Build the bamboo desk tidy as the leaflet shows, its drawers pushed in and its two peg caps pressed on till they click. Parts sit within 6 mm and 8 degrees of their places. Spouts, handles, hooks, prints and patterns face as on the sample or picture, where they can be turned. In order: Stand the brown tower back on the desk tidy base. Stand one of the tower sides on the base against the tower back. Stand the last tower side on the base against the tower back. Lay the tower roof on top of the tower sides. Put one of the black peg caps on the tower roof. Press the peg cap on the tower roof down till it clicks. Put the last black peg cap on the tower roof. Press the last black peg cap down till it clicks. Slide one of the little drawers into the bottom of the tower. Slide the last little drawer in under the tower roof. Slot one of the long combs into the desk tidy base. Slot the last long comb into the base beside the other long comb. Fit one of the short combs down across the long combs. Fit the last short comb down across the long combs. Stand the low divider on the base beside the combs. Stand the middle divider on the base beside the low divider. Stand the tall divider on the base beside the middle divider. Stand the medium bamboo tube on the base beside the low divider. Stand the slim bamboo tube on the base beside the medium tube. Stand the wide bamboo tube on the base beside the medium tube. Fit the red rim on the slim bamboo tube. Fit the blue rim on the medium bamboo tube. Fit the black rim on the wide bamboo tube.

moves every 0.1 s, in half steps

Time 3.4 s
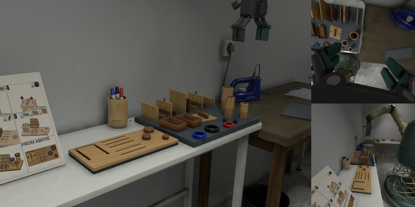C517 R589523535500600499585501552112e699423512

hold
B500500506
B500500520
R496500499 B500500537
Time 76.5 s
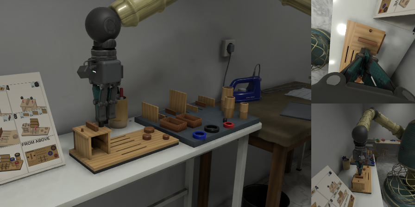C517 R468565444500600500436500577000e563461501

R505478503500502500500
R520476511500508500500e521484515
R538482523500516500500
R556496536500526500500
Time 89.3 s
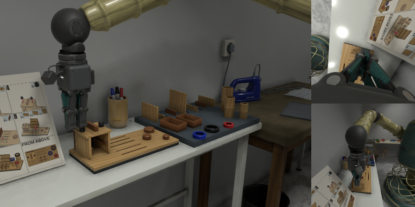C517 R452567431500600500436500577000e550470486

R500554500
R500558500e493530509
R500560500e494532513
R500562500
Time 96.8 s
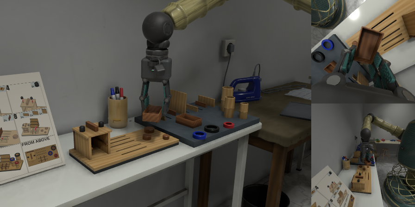C517 R501567465500600500403500526046e591464531

R477486445500568500500e463468453
R478486447500568500500e462466449
R478488447500566500500e466466449
R480488446498566500500e468466446
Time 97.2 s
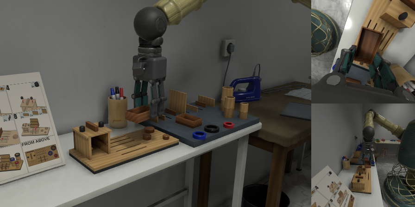C517 R497565455500600500424500565046e583456520

R480490446498566500500e469466444
R478490447500566502500e469468442
R477492445500568500500e468470438
R477494445500568500500e470470436
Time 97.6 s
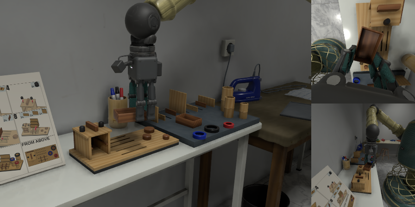C517 R492562442500600500471500596046e576449507

R478496447500566500500e472470434
R480498446500566502500e474472433
R480500446498566502500
R478500447498566500500
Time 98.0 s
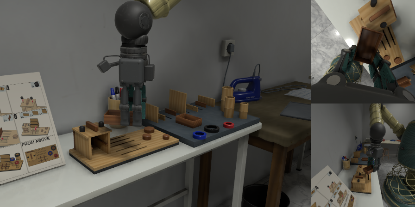C517 R487562430500600500520500598046e570443492

R478500447500566500500e474476425
R477502445500566500500e476478423
R480508446500566502500e478482422
R480516450500564502500e476488423
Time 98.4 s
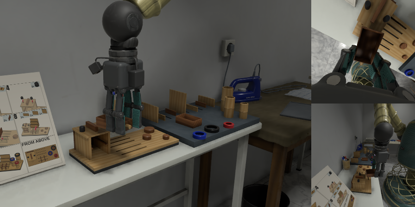C517 R482563418500600500565500576046e565439475

R483538458500554502500e472502434
R487560470498538500500e464530465
R494578485498520500500e461552498
R497578496e465560520
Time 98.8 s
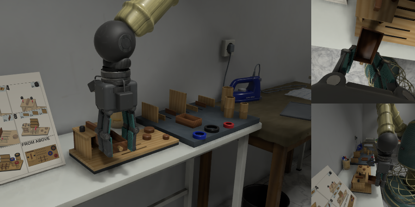C517 R479574412500600500585500553046e557444467

R500560498e473550522
R500536500e484534517
R500516500e493516509
Re498504502
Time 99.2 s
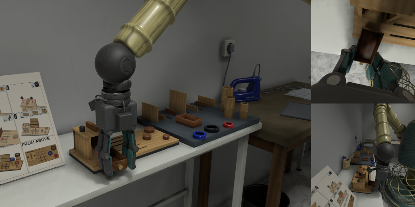C517 R479584411500600499585500553046e553452471

hold
hold
hold
R500500500500502500500
hold
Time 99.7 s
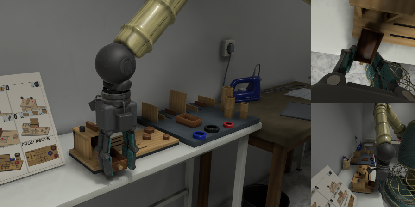C517 R479584411500600499585500553046e553452470

hold
R493502509
R487504518e496514515
R487504518
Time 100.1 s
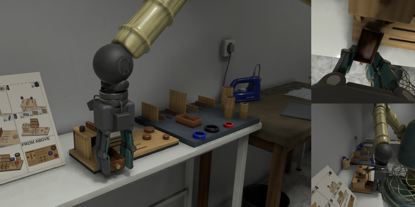C517 R477585414500600499585500553046e553453472

R492502511
R495498507
R497498505
R494500503
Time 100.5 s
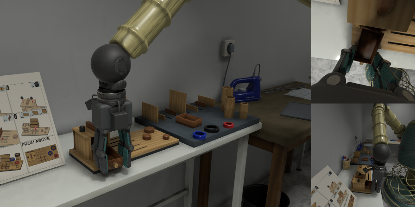C517 R476585415500600499585500553046e553454473

R494500499
R492498501
R493498507500498500500
R496500517500490500500
